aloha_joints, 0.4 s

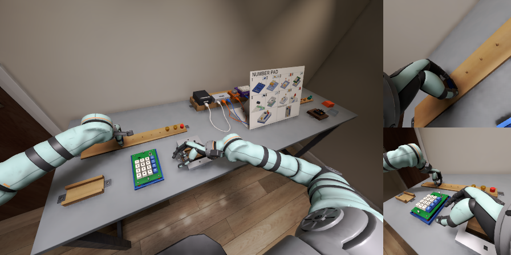R joints 19 63 -21 134 77 -43 72, 405 -118 72, -14 81 -57, 99 17 0, 18, tips 13 18 105, 13 61 106, 5 37 62. L joints 74 37 -59 89 65 -89 93, 617 71 22, 0 -5 -100, -100 0 0, 17, tips 13 -19 105, 13 -59 105, 5 -36 62. Torso joints 188. Base. Camera 176 -37 489, 62 -33 -71, -40 -91 8
[1.285, 0.651, -1.033, 1.554, 1.128, -1.548, 1.617, 0.21, 0.013, -0.019, 0.105, 0.013, -0.059, 0.105, 0.005, -0.036, 0.062, 0.325, 1.091, -0.372, 2.334, 1.343, -0.748, 1.265, 0.22, 0.013, 0.018, 0.105, 0.013, 0.061, 0.106, 0.005, 0.037, 0.062, 0.188, 0.000, 0.000, 0.000]

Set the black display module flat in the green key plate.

[1.296, 0.659, -1.025, 1.563, 1.148, -1.565, 1.620, 0.00, 0.013, -0.029, 0.103, 0.014, -0.050, 0.103, 0.005, -0.036, 0.058, 0.324, 1.091, -0.372, 2.335, 1.343, -0.748, 1.265, 0.23, 0.013, 0.018, 0.105, 0.013, 0.060, 0.106, 0.005, 0.037, 0.062, 0.188, 0.000, 0.000, 0.000]
